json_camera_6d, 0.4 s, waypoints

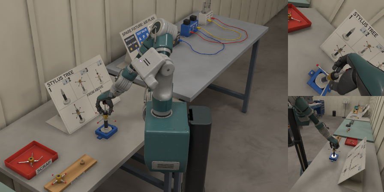R -199 81 2048, 0 85 53, -90 -23 37, 31, tips 14 24 124, 24 70 125, 6 70 125, -10 41 61, -22 40 55. Base. Camera 1314, 1 -84 -54
{"arm": {"position": [-0.199, 0.081, 2.048], "rotation": [-0.435, 0.477, -0.764, -0.901, -0.228, 0.370], "gripper": 0.031, "thumb": [0.014, 0.024, 0.124], "index": [0.024, 0.070, 0.125], "middle": [0.006, 0.070, 0.125], "ring": [-0.010, 0.041, 0.061], "little": [-0.022, 0.040, 0.055]}, "base": [0.000, 0.000, 0.000]}

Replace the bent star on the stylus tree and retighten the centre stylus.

{"arm": {"position": [-0.200, 0.080, 2.048], "rotation": [-0.435, 0.477, -0.764, -0.901, -0.228, 0.370], "gripper": 0.035, "thumb": [0.015, 0.021, 0.124], "index": [0.024, 0.073, 0.125], "middle": [0.006, 0.073, 0.125], "ring": [-0.010, 0.039, 0.066], "little": [-0.021, 0.039, 0.059]}, "base": [0.000, 0.000, 0.000]}
